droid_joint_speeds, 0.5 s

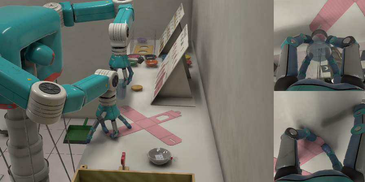R joints 68 32 -74 100 71 -86 -57, 410 -85 4, 1 0 -100, -74 67 -1, 20, tips 0 -17 112, 85 0 117, 0 16 111, -88 0 116. L joints 86 50 -80 116 -90 82 37, 391 140 116, 0 0 -100, 69 -73 0, 46, tips 0 30 123, 30 0 123, 0 -30 123, -30 0 123. Torso joints 398. Base. Camera 783 -1139 640, -23 89 -39, 97 24 -1

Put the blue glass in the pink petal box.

[-0.08, -0.14, -0.02, 0.31, -0.14, -0.14, 0.84, 0.95, 0.000, 0.000, 0.000, -0.011, 0.000, 0.005, 0.000, 0.000, 0.000, 0.000, 0.000, 0.000, 0.06, -0.28, 0.00, -0.22, 0.00, 0.03, -0.41, 0.75, 0.000, 0.000, 0.000, 0.000, 0.000, 0.000, 0.000, 0.000, 0.000, 0.000, 0.000, 0.000, 0.000, 0.000, 0.000, 0.000]
